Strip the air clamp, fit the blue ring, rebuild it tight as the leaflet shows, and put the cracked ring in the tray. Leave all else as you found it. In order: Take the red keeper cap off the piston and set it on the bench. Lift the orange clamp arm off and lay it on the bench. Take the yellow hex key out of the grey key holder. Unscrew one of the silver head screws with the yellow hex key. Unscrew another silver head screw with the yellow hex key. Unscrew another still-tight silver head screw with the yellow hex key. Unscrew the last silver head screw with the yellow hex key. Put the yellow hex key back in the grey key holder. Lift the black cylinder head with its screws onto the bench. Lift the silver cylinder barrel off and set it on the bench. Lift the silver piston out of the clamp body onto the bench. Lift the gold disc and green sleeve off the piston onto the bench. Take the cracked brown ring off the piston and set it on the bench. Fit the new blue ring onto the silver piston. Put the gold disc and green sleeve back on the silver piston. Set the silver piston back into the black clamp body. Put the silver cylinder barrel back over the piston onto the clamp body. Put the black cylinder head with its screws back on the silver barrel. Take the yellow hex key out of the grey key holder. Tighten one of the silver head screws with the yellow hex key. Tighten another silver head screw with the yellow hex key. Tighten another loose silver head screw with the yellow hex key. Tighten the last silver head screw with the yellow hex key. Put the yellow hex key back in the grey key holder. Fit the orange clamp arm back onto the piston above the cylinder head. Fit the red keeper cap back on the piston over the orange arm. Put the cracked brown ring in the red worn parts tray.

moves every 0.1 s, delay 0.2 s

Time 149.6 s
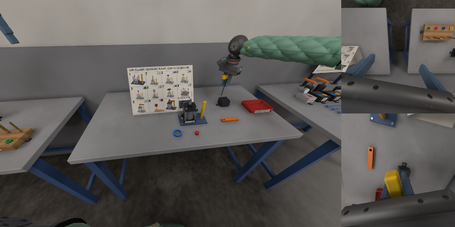C541 R593586417499600500465500594017e661522309 L351518365500600500401500511110e325485243

R520526514501518500500e494512511
R510520506501509500500
R504510502
hold
hold
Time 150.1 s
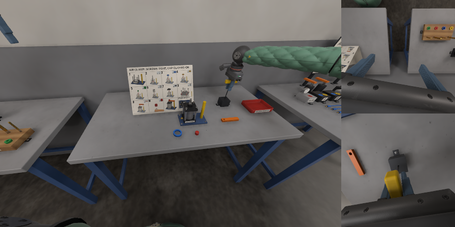C541 R600596423500600500489499599017e660526311 L351518365500600500401500511110e325485242

hold
R501499499499500500500
R501501499
hold
R501501498
R501500498
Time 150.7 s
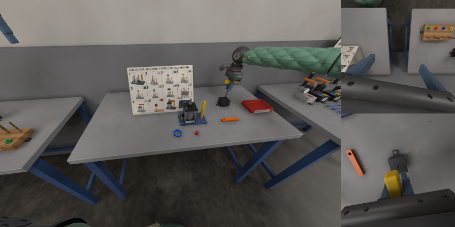C541 R600597423500600500489500599017e660526312 L351518365500600500401500511110e325485243

R501501499
R501502499
R501503499
hold
hold
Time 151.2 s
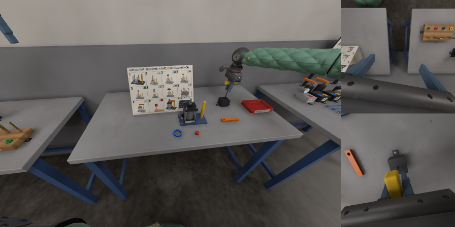C541 R600598423500600500489500599017e660527312 L351518365500600500401500511110e325485243

hold
R500507498
R500516498
R501521499
R501518499
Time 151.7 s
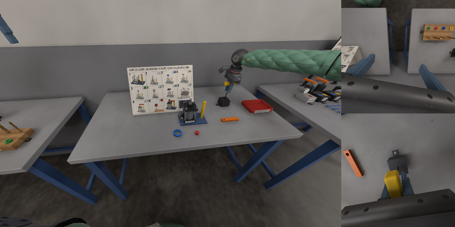C541 R600602423500600500489500599017e661529312 L351518365500600500401500511110e325485243

R501512499
R501506499
hold
hold
hold
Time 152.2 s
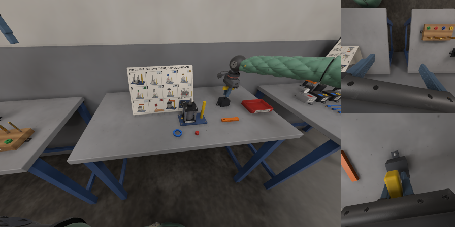C541 R600608423500600500489500599017e660531313 L351518365500600500401500511110e325485242

hold
R501499499500500500540
R501499499500500500540
R501499498500500500540
R501499498500500500540
R501499499501500500540
R500499499501500500537
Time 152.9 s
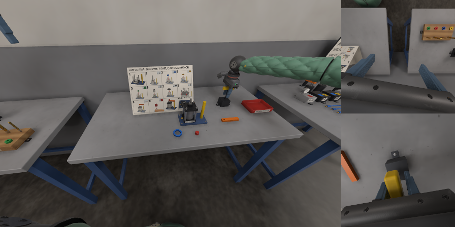C541 R600608423500600499489501599053e660532313 L351518365500600500401500511110e325485243

R500499499500500500500
hold
R501494499
R501485499e495494504
R501474498e495490503
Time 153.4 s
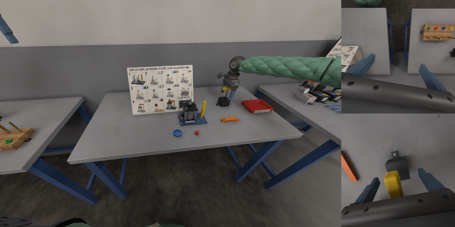C541 R600608423500600500489500599095e660531313 L351518365500600500401500511110e325485243

R501464498e495488502
R501459498e494486502
R501457499
R493462494
R478470486
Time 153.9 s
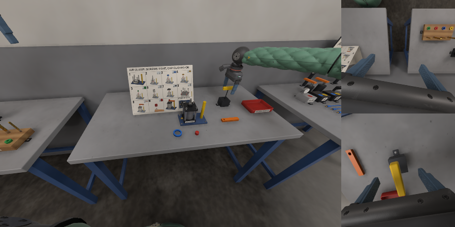C541 R600590423500600500489500599095e660523311 L351518365500600500401500511110e325485243

R466484478
R459494475e492493506
R458502473e491495508
R458504473e491498509
R457505473e489498511
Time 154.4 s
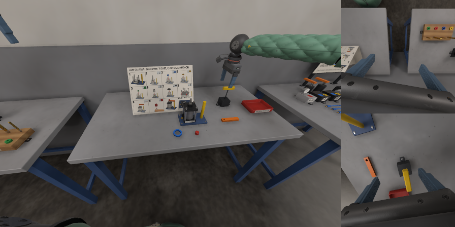C541 R585582414500600500489500599095e658518311 L351518365500600500401500511110e325485243

R458504474e487497512
R457504473500499500500e486497513
R457504472e485498514
R456504472e483498516
R457504473e482497516
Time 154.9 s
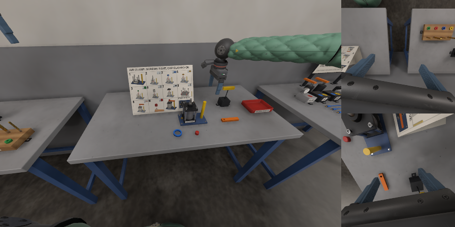C541 R562585400501600500488500599095e653515315 L351518365500600500401500511110e325485243

R458505474e480497517
R458506473e479498518
R460510474e478501519
R465517478e479505519
R475524484e483510517
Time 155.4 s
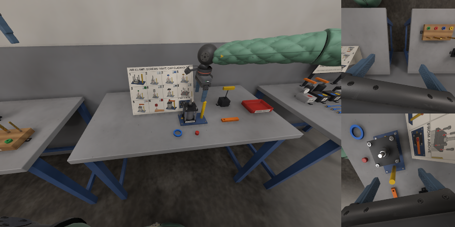C541 R539589387501600500488500599095e644513322 L352518365500600500401500511110e326485243

R489527492e490513513
R499524497
R502513499
R501504499
hold
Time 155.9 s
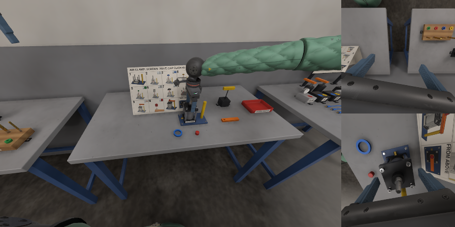C541 R530601382501600500488500599095e641517327 L352518365500600500401500511110e326484243

hold
hold
hold
hold
hold
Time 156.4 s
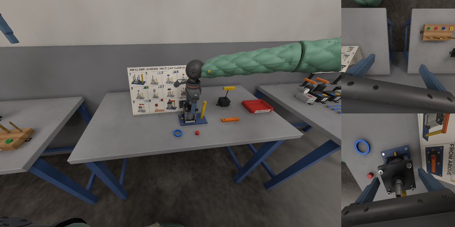C541 R530602382500600500488500599095e641518327 L352518365500600500401500511110e326485243

R502499499
R503499499
R502499499
hold
hold
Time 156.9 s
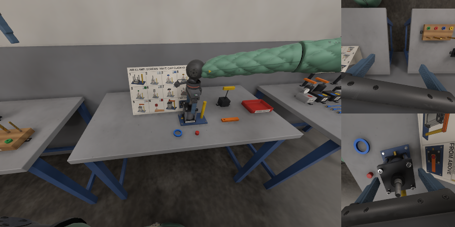C541 R531602382500600500488500599095e641518327 L352518365500600500401500511110e326485243

R501498499500500500460
R501498499500500500460
R501499499500500501460
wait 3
R500498499500500500460
R500498499500500500490
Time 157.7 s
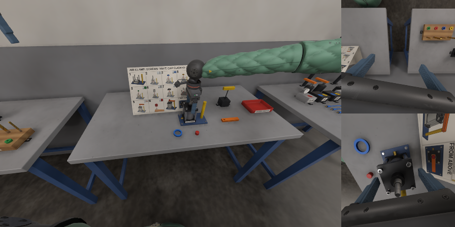C541 R531602382500600500488500599076e641518327 L352518365500600500401500511110e326485243

R501495499501500500490
R501490499501500500490
R501488498
hold
R501496499
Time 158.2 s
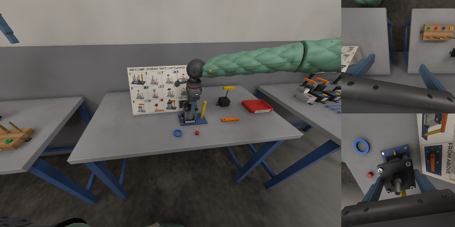C541 R531600382500600500488500599074e641517326 L352518365500600500401500511110e326485243

hold
hold
hold
hold
R501485499
R501471499
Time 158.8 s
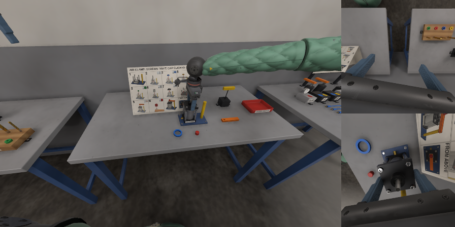C541 R531599382500600500488500599074e641517326 L352518365500600500401500511110e326485243

R501460498e496482496
R499459498
R486466497
R472480495
R462500494
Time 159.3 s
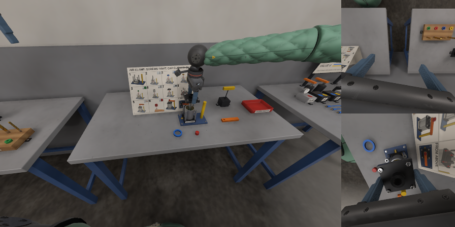C541 R530583382500600501488499599074e640509324 L352518365500600500401500511110e325485243

R458517494e463504526
R459529494e462509527
R462533493e464514526
R467538493e467519525
R473541494e470523523
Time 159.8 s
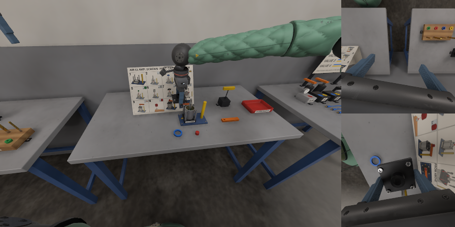C541 R509590379500600500488500599074e623510335 L352518365500600500401500511110e326484243

R480546496e473527521
R486548497e478528518
R492546498e483528515
R496540498e487526512
R499529498e490522509
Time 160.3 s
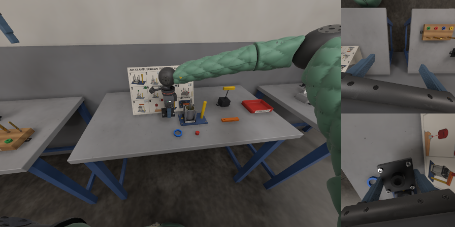C541 R497616377500600500488500599074e613521344 L352518365500600500401500511110e326484242

R500514499e495513505
R501507499e495509504
R501504499e496506503
hold
R501499499
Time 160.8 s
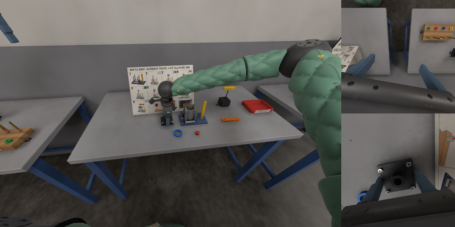C541 R496626377500600500488500599074e611527346 L352518365500600500401500511110e326484242

hold
hold
R501499499500500500512
hold
hold
hold
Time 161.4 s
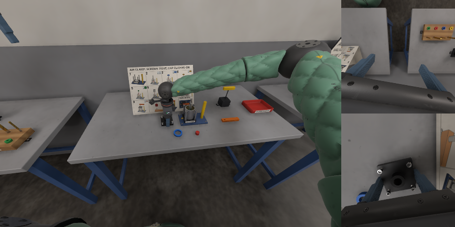C541 R496627377500600500488500599084e611527346 L352518365500600500401500511110e326484242

R501497499
R501491499
R501483499
R504471499
R508461500
R516456501e512481490
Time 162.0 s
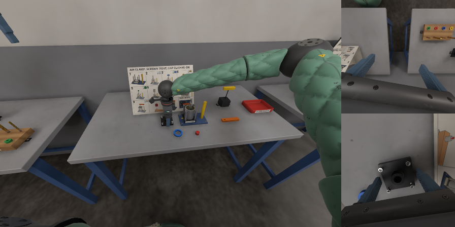C541 R497620377500600500488500599086e613524345 L352518365500600500401500511110e326484242

R524458501e519481486
R534465503e525487484
R540472504e530493482
R545478505e532496481
R546484505e531500481
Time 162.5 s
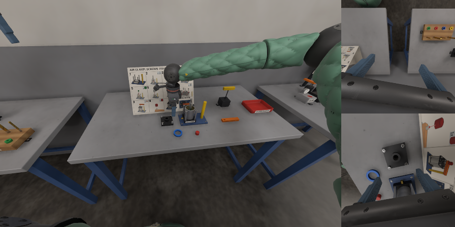C541 R508602379500600500488500599086e626515336 L352518365500600500401500511110e326484243

R543494505e527505484
R539504504e523509487
R524517502
R509523500
R501519499
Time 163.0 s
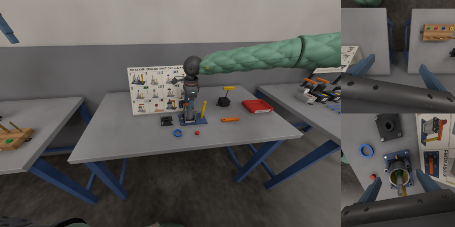C541 R530601382499600500488500599086e641516327 L352518366500600500401500511110e325485243

R500509499
hold
hold
hold
R501499499
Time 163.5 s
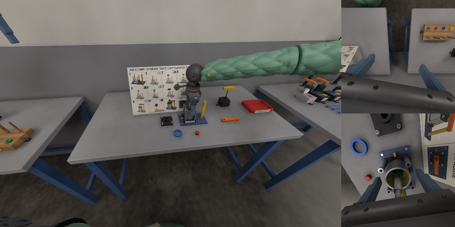C541 R530606381500600500488500599086e641519327 L352518365500600500401500511110e326485242

hold
hold
R500499499
R500499499
hold
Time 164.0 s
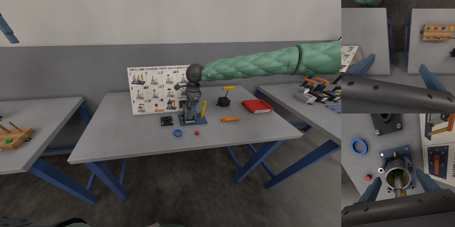C541 R530606382500600500488500599086e641519328 L352518365500600500401500511110e326485243

hold
R501498499500500500460
R501498499500500500460
R500499499500500500460
R500499499500500500460
R501499499500500500460
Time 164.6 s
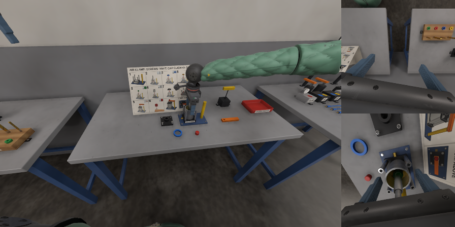C541 R530606382500600500488500599060e640519328 L352518365500600500401500511110e326485243

R501499499500500500490
R501491499500500500490
R501478499500499500490
R501463499e498484496
R501451498e497478494
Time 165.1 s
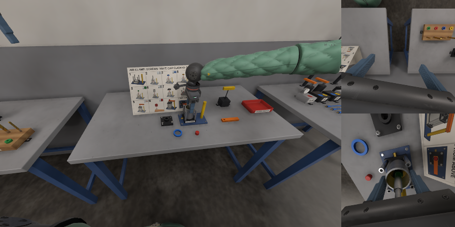C541 R530601382500600500487500599057e641518327 L352518365500600500401500511110e326485242

R501443498e496476493
R501441499500501500500e496477493
R509448502e500483492
R522457507e508489488
R536473511e515499487
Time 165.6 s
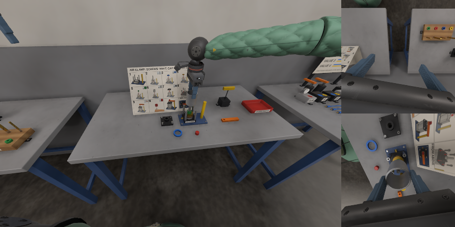C541 R533573383500600500488500599057e642505321 L352518365500600500401500511110e326485243

R546488515e520507486
R550501517e521514488
R549510516e520516489
R546517515e517516491
R541525514
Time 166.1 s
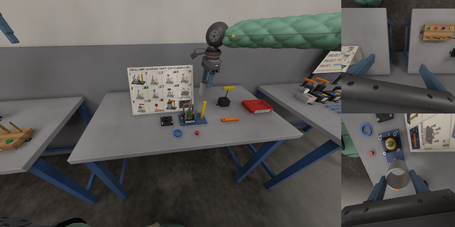C541 R554571390500600500488500599057e653508312 L352518366500600500401500511110e325485243

R536534512
R530541509
R522546506e505523504
R515548504e501521507
R509547502e499521509
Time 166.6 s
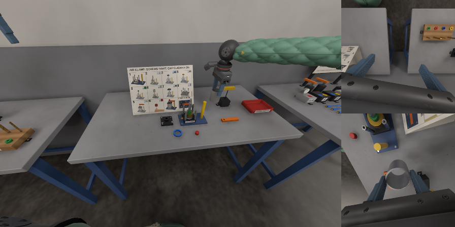C541 R571593397500600500488500599057e661519308 L351518366500600500401500511110e325485243

R505545500e498522510
R502534500e497517509
R501522499
R501511499
R501506498
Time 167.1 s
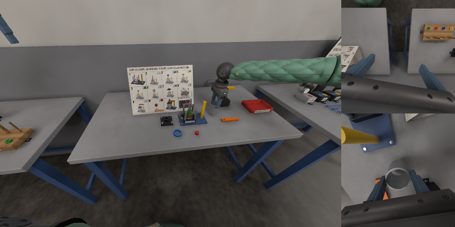C541 R573611397500600500488500599057e661528311 L351518365500600500401500511110e325485243

R501503499
hold
hold
hold
R501500499500500500517
hold
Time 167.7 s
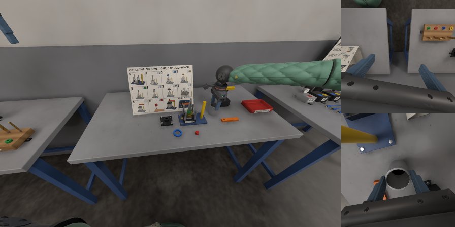C541 R573613397500600500488500599057e662529311 L351518366500600500401500511110e325485243

hold
hold
hold
hold
R500493499
R500484499
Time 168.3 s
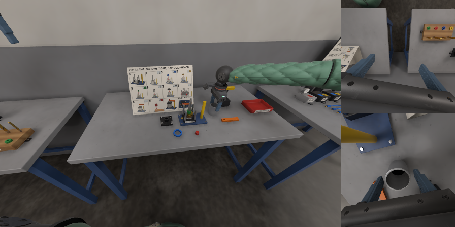C541 R573614397500600500488500599074e662529311 L351518365500600500401500511110e325485243

R499472498
R495462496
R487459494e491482504
R477462490e486479508
R467468487
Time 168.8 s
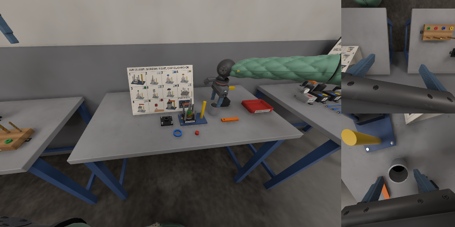C541 R570599396500600500488500599074e661523310 L351518365500600500401500511110e325485243

R461477484
R458485483
R457491483
R456496483e474492521
R455500482e471493523
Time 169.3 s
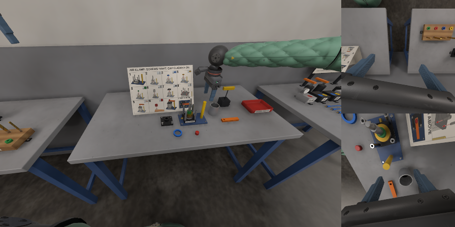C541 R552589390500600500488500599074e652515316 L351518366500600500401500511110e325485243

R459508483e472498523
R468520487
R479528491
R492531495
R500524498
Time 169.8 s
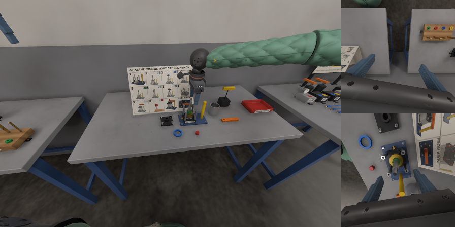C541 R532594382501600500488500599074e641515326 L352518366500600500401500511110e326485243

R502513499
R500504499
hold
hold
hold
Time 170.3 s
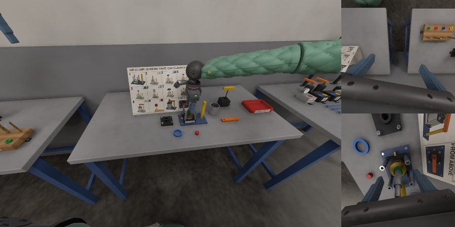C541 R530603382500600500488500599074e641519327 L352518365500600500401500511110e325485243

hold
hold
hold
R502498498
hold
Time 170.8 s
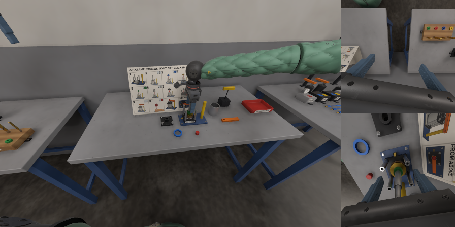C541 R530603382500600500488500599074e641519327 L352518365500600500401500511110e326485243

hold
hold
R501499499500500500460
R501499499500500500460
R501499499500500500460
R501498499500500500460
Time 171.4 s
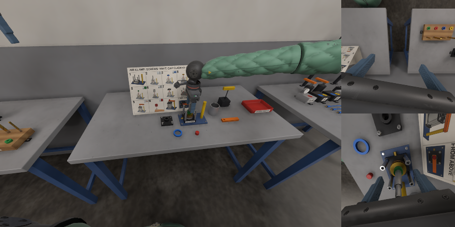C541 R530603382500600500488500599062e641519327 L352518365500600500401500511110e326485243

R501498499501500500466
hold
hold
hold
R501491499e495496502
